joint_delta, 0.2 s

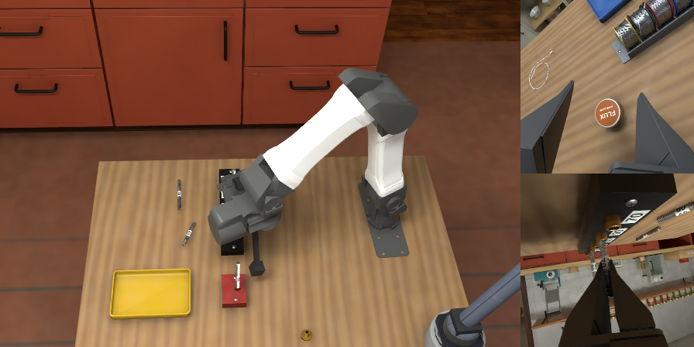R joints 20 11 117 54 145 91, 378 -306 57, 27 -78 -57, 94 33 0, 7. L joints -35 -63 165 32 56 107, 286 300 111, 82 -11 -57, -49 -64 -59, 75. Camera 461 502 1129, -10 -64 -76, -99 11 4

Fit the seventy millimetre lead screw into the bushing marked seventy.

R500491486521500498495
